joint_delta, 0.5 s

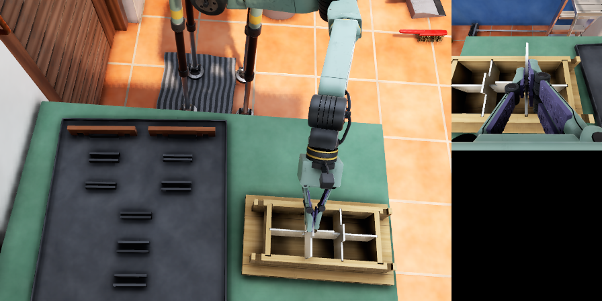R joints -76 109 83 87 86 50 -18, 882 274 167, 76 1 -65, 0 -100 -1, 3. Torso joints 595. Base. Camera 1089 78 1048, -38 -1 -93, -7 100 2

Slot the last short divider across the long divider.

R483489507531528472479497 B500500500
